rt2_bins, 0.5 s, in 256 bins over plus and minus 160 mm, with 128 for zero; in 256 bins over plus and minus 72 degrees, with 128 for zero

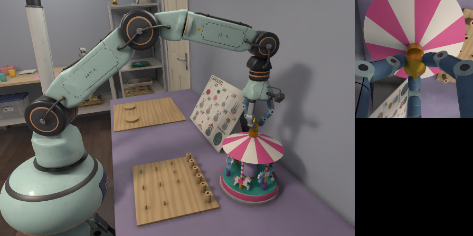R 615 -139 266, 0 0 -100, -93 38 0, 24, tips 0 -19 147, 19 10 147, -16 10 146. Base. Camera 198 -738 616, 22 88 -42, 96 -27 -5

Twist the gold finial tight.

0 128 129 126 128 128 129 239 128 128 128 128 128 128 128 128 128 128 128 128
